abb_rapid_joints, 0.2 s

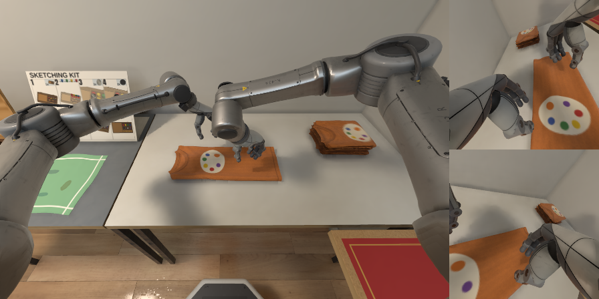R joints 95 36 -92 101 -107 96 -38, 556 -73 89, 0 7 -100, 55 -83 -6, 39, tips 14 23 134, 25 79 135, 7 78 136, -11 79 131. L joints 70 45 -63 94 91 -62 -1, 668 67 89, -19 2 -98, -44 89 10, 40, tips 14 -22 134, 25 -79 136, 6 -79 135, -11 -79 131. Torso joints 640. Base. Head 0 46. Camera 137 1 559, 69 0 -72, 0 -100 0
T_ROB_R: MoveAbsJ [94.7,36.0,-92.1,101.5,-106.9,96.4,-38.1], vmax, fine, tool0;
T_ROB_R: g_MoveTo 39.4;
T_ROB_R: Set_thumb [14.0,22.9,134.2];
T_ROB_R: Set_index [24.7,78.6,135.2];
T_ROB_R: Set_middle [6.8,78.4,135.6];
T_ROB_R: Set_ring [-11.2,78.9,131.0];
T_ROB_L: MoveAbsJ [69.9,44.6,-63.4,94.2,91.0,-61.6,-1.2], vmax, fine, tool0;
T_ROB_L: g_MoveTo 40.1;
T_ROB_L: Set_thumb [14.0,-22.4,133.8];
T_ROB_L: Set_index [25.0,-78.8,135.7];
T_ROB_L: Set_middle [6.4,-78.6,135.5];
T_ROB_L: Set_ring [-11.1,-79.1,131.0];
Set_torso [640.1];
Set_base [0.0,0.0,0.0];
Set_head [0.1,46.1];

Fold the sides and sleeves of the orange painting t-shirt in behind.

T_ROB_R: MoveAbsJ [95.5,31.5,-92.5,99.5,-104.1,99.7,-30.1], vmax, fine, tool0;
T_ROB_R: g_MoveTo 39.6;
T_ROB_R: Set_thumb [14.1,22.7,134.2];
T_ROB_R: Set_index [24.6,78.1,135.2];
T_ROB_R: Set_ring [-11.1,79.3,130.9];
T_ROB_L: MoveAbsJ [69.9,42.3,-62.3,92.2,93.9,-62.3,-8.8], vmax, fine, tool0;
T_ROB_L: g_MoveTo 40.5;
T_ROB_L: Set_thumb [14.0,-21.8,133.9];
T_ROB_L: Set_index [24.9,-79.5,135.6];
T_ROB_L: Set_middle [6.4,-78.8,136.1];
T_ROB_L: Set_ring [-11.1,-79.2,131.0];
Set_base [0.0,0.1,0.0];
